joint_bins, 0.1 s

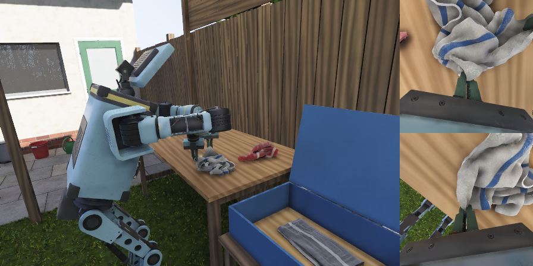R joints 118 24 -106 114 83 -72 36, 415 -51 276, 5 7 -100, 82 -57 0, 4. L joints 109 11 -93 71 90 -81 -57, 558 20 278, -4 -8 -100, -89 45 0, 5. Torso joints 419. Base. Camera -129 -1114 776, 46 84 -28, 87 -50 -6

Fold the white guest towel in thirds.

132 131 131 129 134 125 121 10 133 131 128 133 132 126 133 10 128 128 128 128
